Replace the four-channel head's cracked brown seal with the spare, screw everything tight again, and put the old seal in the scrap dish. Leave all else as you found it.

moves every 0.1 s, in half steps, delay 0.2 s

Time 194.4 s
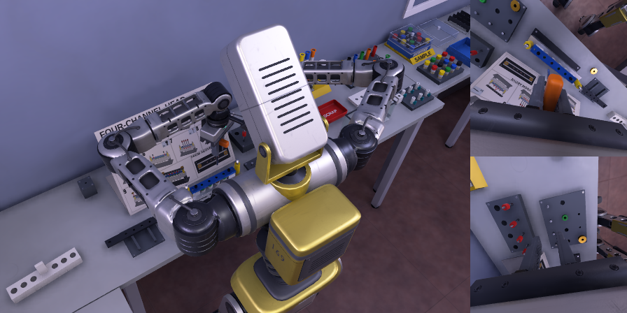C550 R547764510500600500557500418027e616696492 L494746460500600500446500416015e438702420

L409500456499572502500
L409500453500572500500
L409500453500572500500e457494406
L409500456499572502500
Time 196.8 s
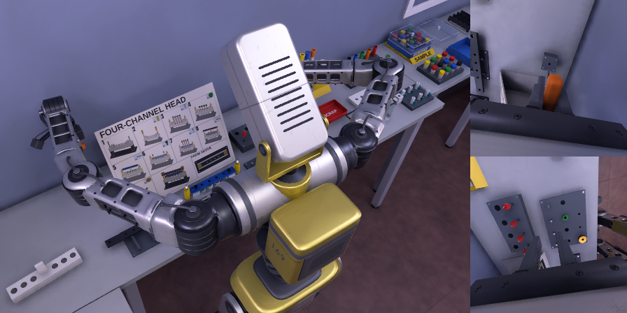C550 R547764510500600500557500418027e616695492 L387764461500600499443501582015e422706398

L502534501
L502516501
hold
hold
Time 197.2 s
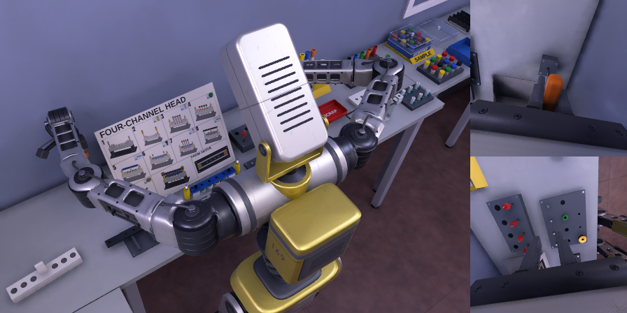C550 R547764510500600500557500418027e616695492 L387774462500600500443500582015e424711400

hold
L500500500
L500504500
L500510500
L499516502
L499516502
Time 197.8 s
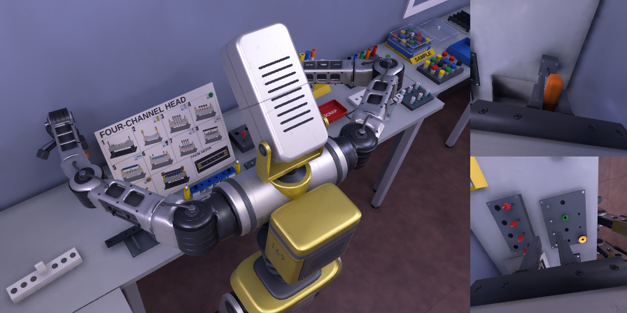C550 R547764510500600500557500418027e616695492 L387774462500600500443500582015e424711400

L500512500
hold
hold
L500502500
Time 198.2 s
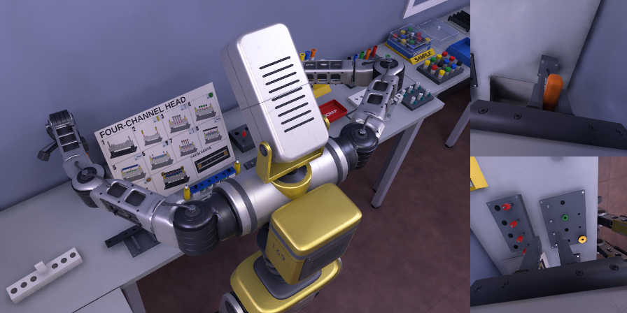C550 R547764510500600500557500418027e616695492 L387776462500600500443500582015e425712401

L501494498
L503492499
hold
L500502500
L500508500
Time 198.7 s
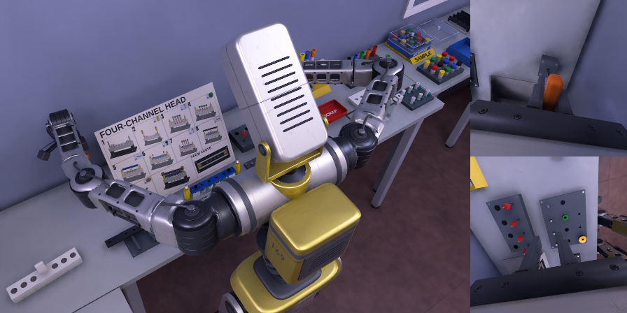C550 R547764510500600500557500418027e616695492 L387775462500600500443500582015e424712401

L500512500
L500510500
L500506500
hold
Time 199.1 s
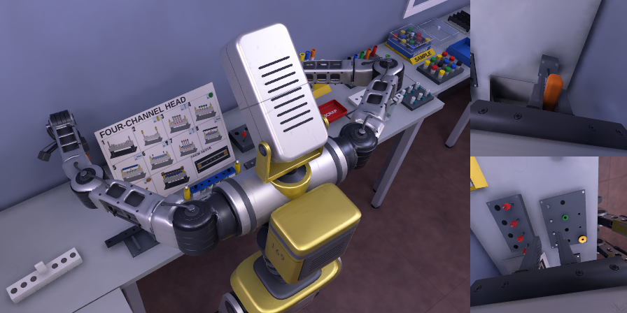C550 R547764510500600500557500418027e616695492 L387776462500600500443500582015e425712401

hold
hold
L500508500
L500520500
L500536500
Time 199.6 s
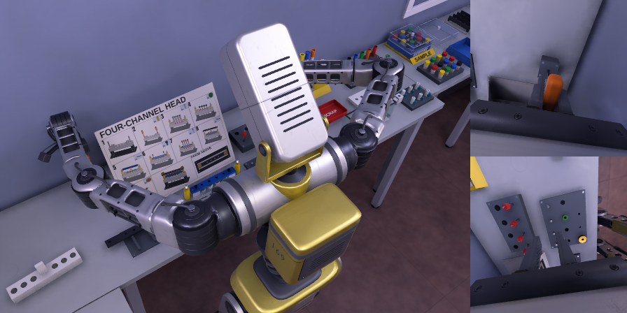C550 R547764510500600500557500418027e616695492 L387778462500600500443500582015e425713401

L500546500
L501540498
L500526500
L500512500
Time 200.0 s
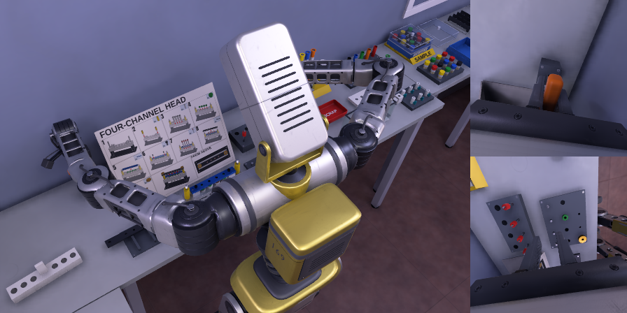C550 R547764510500600500557500418027e616695492 L387786462500600500443500582015e427717404

hold
hold
hold
L500502500500500500517
hold
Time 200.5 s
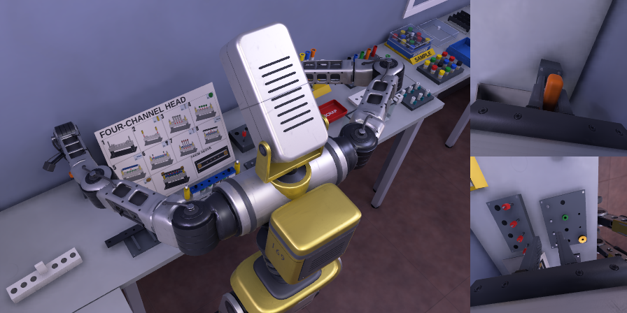C550 R547764510500600500557500418027e616695492 L387788462500600500443500582015e428717404

hold
hold
L500492500
L500482500
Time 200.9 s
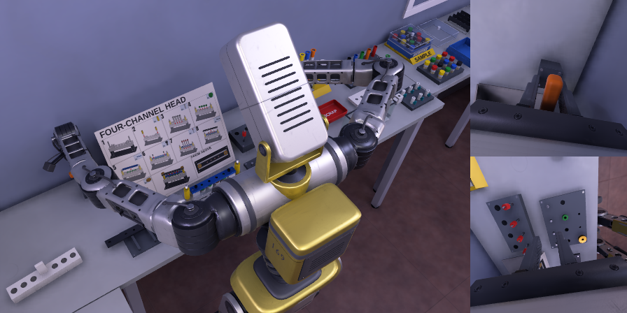C550 R547764510500600500557500418027e616695492 L387788462500600500443500582032e428717405

L500464500
L500442500
L501422498e478464475
L503406495e476454472
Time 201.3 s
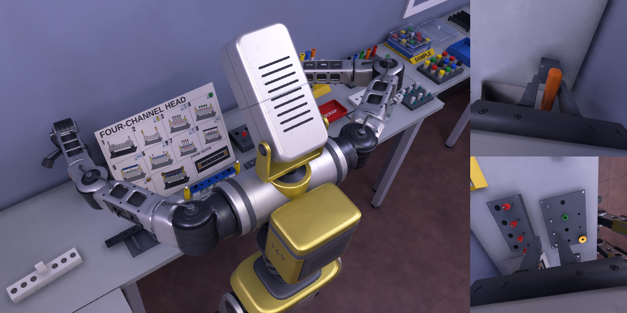C550 R547764510500600500557500418027e616695492 L387780462500600500443500582032e425714401

L514412486
L529430471
L545456451
L559478434
